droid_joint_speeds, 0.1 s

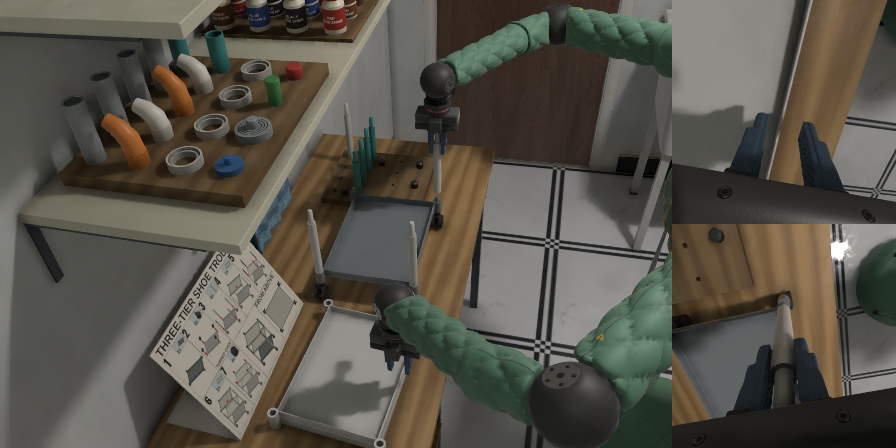R joints 75 48 -77 112 81 -94 -30, 724 -201 275, 0 0 -100, -100 -3 0, 20. L joints 86 62 -112 107 -100 66 -46, 697 392 90, -1 0 -100, -100 7 1, 30. Torso joints 778. Base. Camera 446 1259 1298, 29 -70 -65, -95 -30 -10

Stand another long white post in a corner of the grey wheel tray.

[-0.04, 0.01, -0.01, 0.00, -0.04, 0.03, -0.01, 1.00, 0.00, 0.00, 0.00, 0.00, 0.00, 0.00, 0.00, 0.73, -0.001, 0.000, 0.000, 0.00]
